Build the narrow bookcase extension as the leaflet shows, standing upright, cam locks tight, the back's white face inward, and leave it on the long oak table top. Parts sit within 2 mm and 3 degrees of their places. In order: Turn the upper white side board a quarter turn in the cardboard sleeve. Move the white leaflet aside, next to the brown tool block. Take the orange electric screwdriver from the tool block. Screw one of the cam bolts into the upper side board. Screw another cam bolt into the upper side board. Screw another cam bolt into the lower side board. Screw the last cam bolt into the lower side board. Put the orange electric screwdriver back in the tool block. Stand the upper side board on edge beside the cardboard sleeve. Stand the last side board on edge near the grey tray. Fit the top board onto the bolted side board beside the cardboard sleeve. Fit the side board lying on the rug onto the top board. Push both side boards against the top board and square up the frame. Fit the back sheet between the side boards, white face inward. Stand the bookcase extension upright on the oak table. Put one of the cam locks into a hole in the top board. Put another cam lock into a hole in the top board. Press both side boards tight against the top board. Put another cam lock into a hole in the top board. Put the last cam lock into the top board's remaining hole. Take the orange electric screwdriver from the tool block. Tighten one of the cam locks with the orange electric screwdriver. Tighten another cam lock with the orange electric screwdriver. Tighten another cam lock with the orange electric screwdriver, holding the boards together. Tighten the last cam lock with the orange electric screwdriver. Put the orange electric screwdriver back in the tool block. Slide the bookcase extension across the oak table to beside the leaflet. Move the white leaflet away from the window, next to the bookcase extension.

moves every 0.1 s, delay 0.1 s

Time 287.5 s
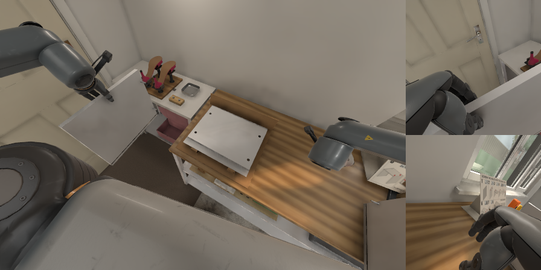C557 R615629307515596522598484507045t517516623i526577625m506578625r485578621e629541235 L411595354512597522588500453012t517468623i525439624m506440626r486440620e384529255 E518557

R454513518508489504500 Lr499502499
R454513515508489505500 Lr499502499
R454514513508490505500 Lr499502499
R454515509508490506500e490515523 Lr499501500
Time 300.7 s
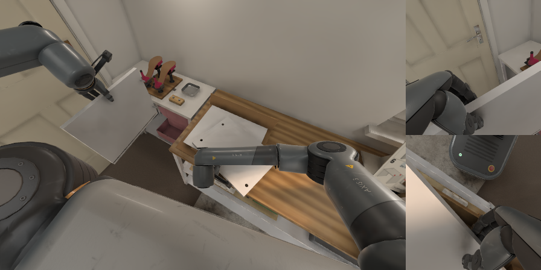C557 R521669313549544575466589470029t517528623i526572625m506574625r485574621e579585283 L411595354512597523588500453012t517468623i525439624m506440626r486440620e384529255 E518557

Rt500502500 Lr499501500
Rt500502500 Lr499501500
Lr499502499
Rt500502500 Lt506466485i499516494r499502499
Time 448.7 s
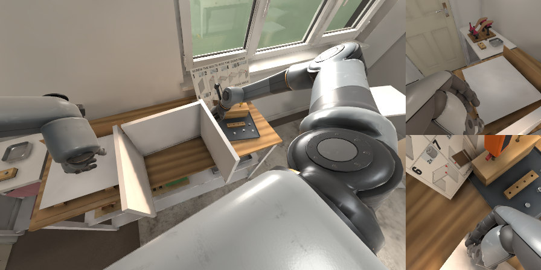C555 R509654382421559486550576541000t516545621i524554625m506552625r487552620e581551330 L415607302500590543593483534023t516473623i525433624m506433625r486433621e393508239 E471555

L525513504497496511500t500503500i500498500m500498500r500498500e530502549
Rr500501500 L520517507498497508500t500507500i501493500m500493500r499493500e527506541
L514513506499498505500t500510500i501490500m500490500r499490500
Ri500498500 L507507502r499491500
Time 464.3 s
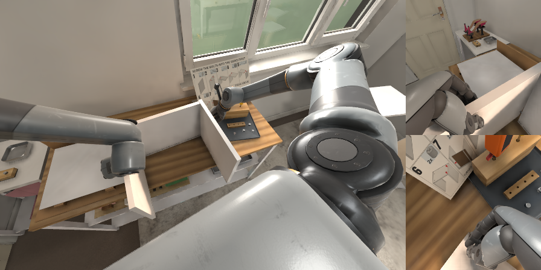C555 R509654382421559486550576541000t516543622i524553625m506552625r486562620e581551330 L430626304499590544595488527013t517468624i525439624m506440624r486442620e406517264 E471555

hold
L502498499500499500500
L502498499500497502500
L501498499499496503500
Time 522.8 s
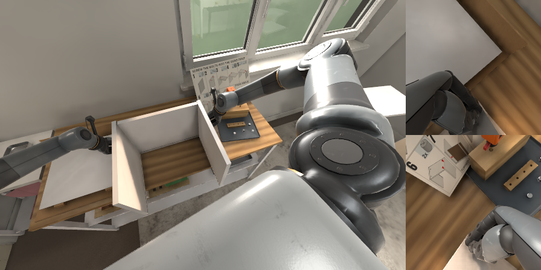C555 R504657381421560493554575538000t516551620i524557627m506557626r486559621e576550333 L402658344569560540566425500000t516455619i524448625m506450625r487453621e388566249 E471555

R492502497 L508501502
R493502498 L506501502
L505501502
R495502498 L504501501
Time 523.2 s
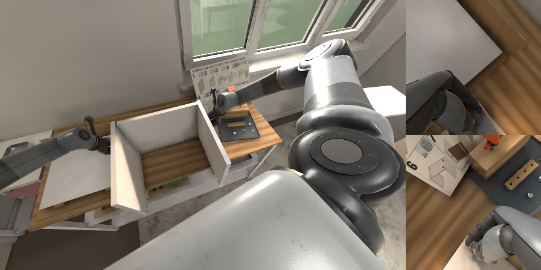C555 R504658380420560492553576538000t516551621i524557626m506556626r486559621e576550332 L401658344570560539565424499000t516455619i524448625m506450625r487453621e387566248 E471555

L503501501
R496501499 L501500500
L499500500t501504502i500505498m500500498r500496500
R496501499 L498501499
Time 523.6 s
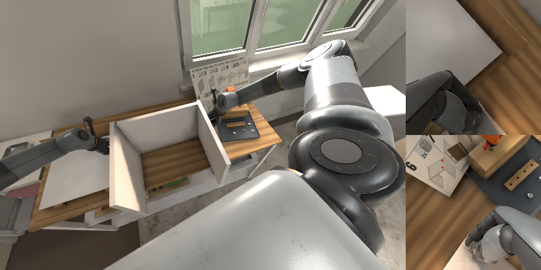C555 R504658380420560492553576537000t516550621i524556626m506555626r486559621e576550332 L401658343570559539565424499000t516457620i524449625m506452625r487453621e387567247 E471555

R496501499500499500500 L496501498t501501501i500506497m500500498
R498501499t501497501i499492497m500495498 L495501498t501500501
R502501500 L494501498t501499500i499507497m500502499
R504501501t502499500i499492497 L493501498t501498500
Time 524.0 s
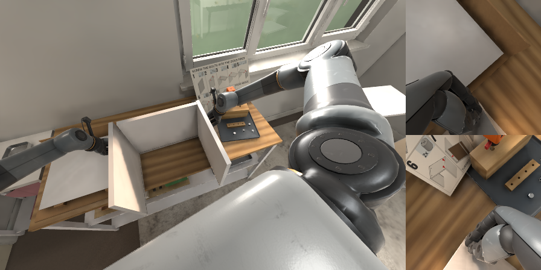C555 R503658380420560492553576538000t516549621i524555626m506554626r486559621e576550332 L399658343571559539565424499000t516457620i524449625m506450624r487449621e387567247 E471555

R507501502t502502500i499492497m500495498r500499500 L492501497t501505502i500504499m500501500
R509501504t502504499i499491497 L491502496t500508502i500502499m500500499
R506501503t502505498i499490496m500495497 Li500502499m500500499
R502501501t502502499i499492497m500496497 L498501500
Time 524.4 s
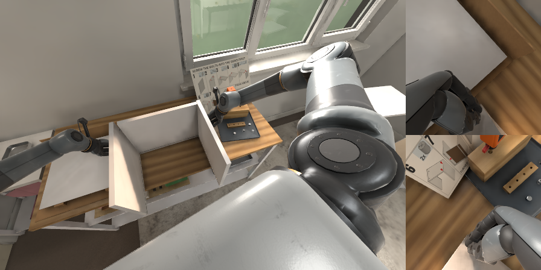C555 R507658382420560492553576538000t516548622i524555626m506553626r486558621e578551331 L396658342571559539565424499000t516460621i524449625m506450624r487449621e386568245 E471555

Rt501497500i500495498m500497498
Rt501497501i500496499m500498499 Lt502489496i499507497m500503499
Lt503484495i499510496m500505498
Rt500498501 Lt502484494
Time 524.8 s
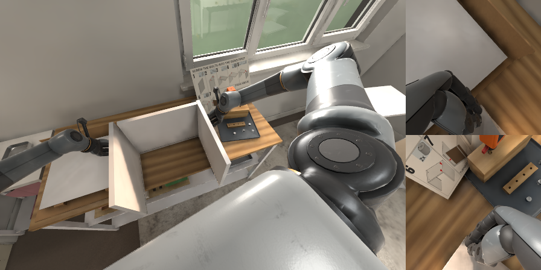C555 R507658382420560492553576538000t516547621i524555626m506553626r486558621e578551331 L396658342571559539564424499000t517461621i524451624m506451623r487449621e386568245 E471555

Rt500498500 Lt501493498i500505498m500501500
R501501499i500496499 L501500500t501502501i500501500m500499501
Rt500497500i500497499 Lt500505501i500499500m500498501
Rm500499499 L500501500
Lm500499500
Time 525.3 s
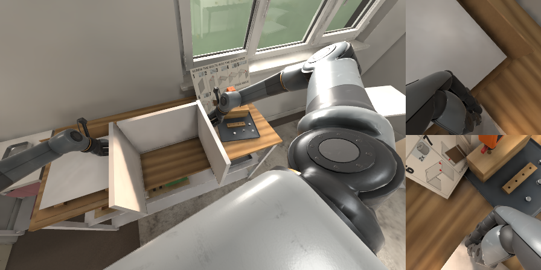C555 R507658381420560492553576538000t516546621i524554626m506553625r486558621e578551331 L396658342571559539565424499000t516462622i524450624m506451624r487449621e386568245 E471555

Lt502489496i499507497m500503498
R503497500 L498498496t504476490i499514494m500507496
R508490499 L494494490t503476490i499514494
R514481498 L490489482500499500500t502486495i499509496m500503499
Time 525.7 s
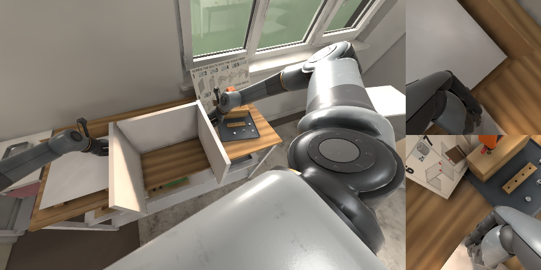C555 R507657381420560492553576538000t516545621i524554626m506553625r486558621e579550331 L396658341571559539565424499000t516460621i524451623m506452623r487449621e386567244 E471555

R518471497501500500500i500499500 L486486474500496499500t502495498i500505498m500501500
R517462497504498499500 L485488471499492499500t502497498i500503498m500500499r500499500
R510455498507496498500 L487496473498487498500t501500500i500498500m500497500r500497500
R503451500511495498500t500497500i500498499 L489503477497484497500t500504501i501492501m500492501r500495500
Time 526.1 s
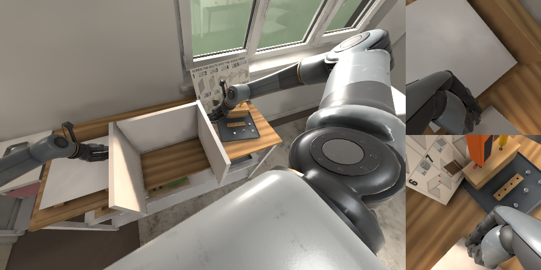C555 R514645380421560493553575540000t516545621i524554626m506553625r486558621e587542326 L390652331568559543564423504000t516460621i524451624m506452623r487449621e380561235 E471555

R499450501513494497500 L490508479497483497500t500505502i501491502m500492502r500495500e495487488
R496449501514493496500e514475480 L491508481497483498500t500506502i501492501m500493501r500495500
R495448501515493496500 L491508481497483498500t500503501
R494448501515493497500i500499500m500501500 L491508481497482498500t500502501m500497500r500497500
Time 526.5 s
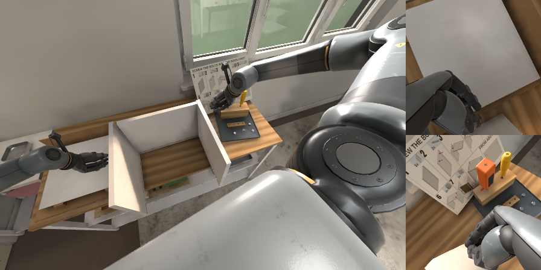C555 R514622381424565498552563557000t516544620i524553625m506552625r486558621e594531317 L385654322558559557558422522005t516465622i524442625m506443624r487443621e378555229 E471555

R491450502515494497500t500494501i500503500m500503500 L491508481497482498500
R486451503515493496500t499487502i501512502m500509501r500503500 L492507482497482498500i500499500
R482455503515493496500t500487502i501511501m500509501 L491508482497482497500m500499500r500499500
R477458504515493496500i501508500m500507500r500504500 L492508482497483497500t500501500i500498500m500498500r500498500
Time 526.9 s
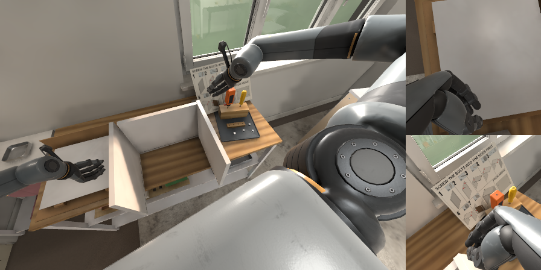C555 R510600382427568506548545575001t515539621i524556626m506556625r486558621e598527311 L381657315542560568547421540010t516467623i525440625m506441624r486440621e377552226 E471555

R474460505515493496500t501491501i501508499m500508499r499507500 L491508482497483498500t501501500i500499499
R471462505516493497500t501495501i500503499m500505499r500505500 L491508482497482498500m500498500r500498500
R470464505516494497500t501492501i501508500m500509500r499509500 L492508482497482498500i500499500
R471467505514494497500t500496500i500503499m500504500r500504500 L492508483497482498500t500502500i500498500m500499500r500498500
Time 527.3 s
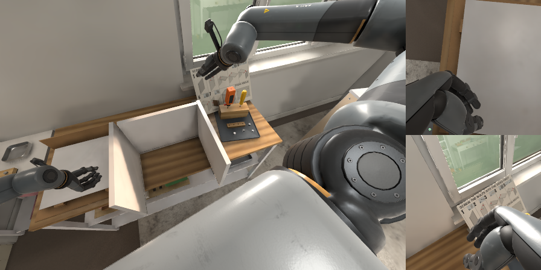C555 R499582384430570514541523588023t516527623i525567626m506566625r486565621e596524312 L377660307525562575531422554012t517468623i525439624m506439624r486439621e377550224 E471555

R474471505513495497500t500492500i501507499m500508500r499508500e486490509 L492508482497482498500m500499500r500499500
R480477504511496498500t500497500i500502499m500503500r500503500e489490506 L491508482497483498500t500502500i500498500m500498500r500498500
R486483502507497498500t500493501i501507500m500507500r499508500e493492503 L491507483497483497500
R492491501504498499500t501493501i501507500m500507500r499508500 L492507483497482497500t500502500i500498500m500498500r500498500
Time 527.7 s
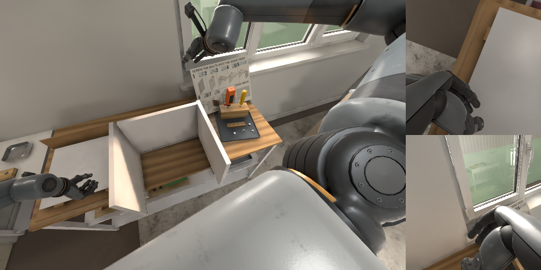C555 R488569387432570523535504594036t516520623i526573625m506573625r485572621e591520315 L372663299507564576513424563016t517469623i525437624m506437624r486437621e377548223 E471555

R497497501 L493508482497482498500i500499500
L493507483497482498500t500502500i500498500m500498500
L492508484497482498500i500499500m500499500r500499500
L492511486497484498500t500501500i500499500m500499500r500499500
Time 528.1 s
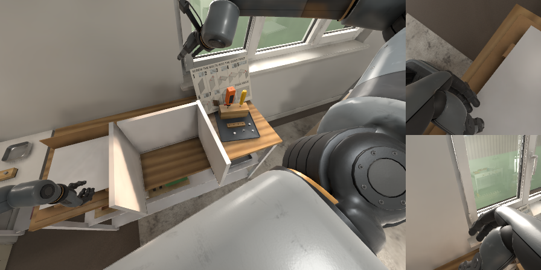C555 R486566387432570524533500594049t517514624i527580625m506580625r484580621e589519316 L368666291489568573492426567019t517471623i525435624m506435624r486435621e377547223 E471555

L493517487498487498500t500501500i500499500m500499500r500499500
L496520491499491499500
L498520496
L500515500
